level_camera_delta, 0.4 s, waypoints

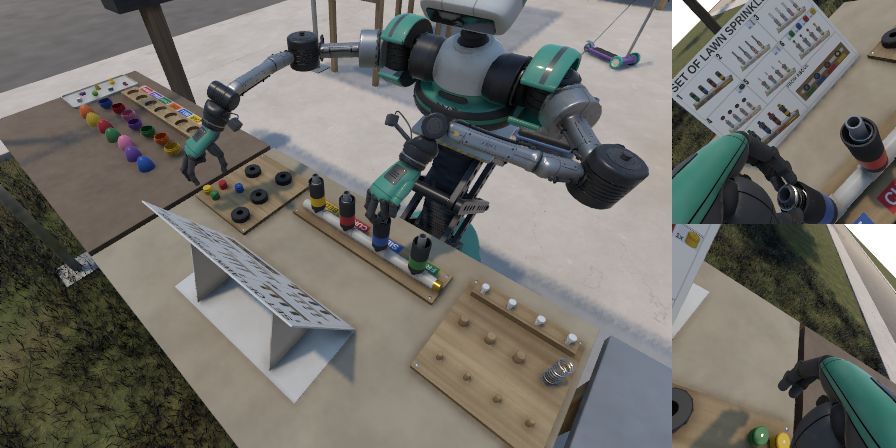R -380 593 752, -1 100 1, -82 0 -57, 68, tips 15 6 124, 24 88 126, 6 89 125, -10 40 66, -21 39 60. L 87 556 541, 0 100 1, 82 -1 57, 23, tips 15 -26 125, 24 -63 126, 7 -64 126, -10 -41 60, -22 -40 54. Base. Camera 699, -3 73 68, 100 3 0

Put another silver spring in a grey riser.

R500500500500500500501t500500500i500500500m500501500r500500500l500500499 L500472500500500500514t500508500i500488500m500490500r500500502l500500502 B500500500
